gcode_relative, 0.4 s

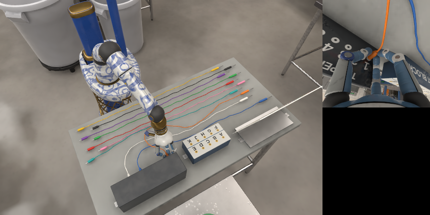R 684 76 934, 40 0 -92, -11 99 -4, 12, tips 0 -20 147, 9 5 147, -9 6 147. Base. Camera 1084 -131 2007, -51 24 -83, 47 88 -4

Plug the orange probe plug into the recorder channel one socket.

G91 G1 X0.3 Y0.3 Z0.7 A0.0 B0.0 C0.0 S31.0
M100 (thumb) 0.0 24.2 -16.8
M100 (index) -27.0 -15.8 -28.7
M100 (middle) 27.6 -15.7 -28.1
